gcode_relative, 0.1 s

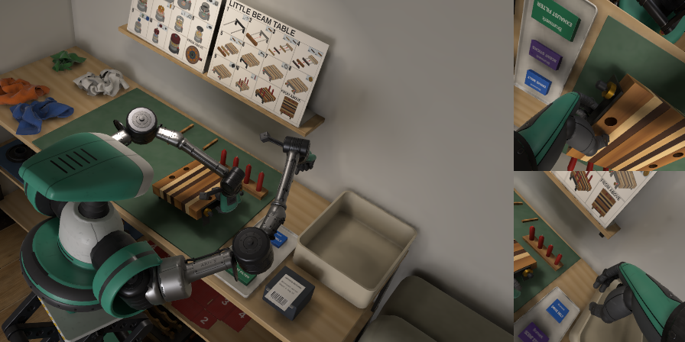R 659 -135 1140, 0 0 -100, 90 43 0, 26, tips 15 26 125, 24 68 126, 7 67 125, -10 40 66, -21 39 60. L 529 66 929, 20 83 -52, -7 54 84, 34, tips 13 -22 124, 22 -71 125, 5 -73 126, -13 -76 122, -28 -70 109. Base. Camera -320 -886 2232, 55 50 -67, 76 -64 14

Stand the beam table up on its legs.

T2 G91 G1 X0.6 Y-3.6 Z-7.8 A2.1 B0.4 C0.0 S19.1
T2 M100 (ring) 0.9 0.5 -0.3
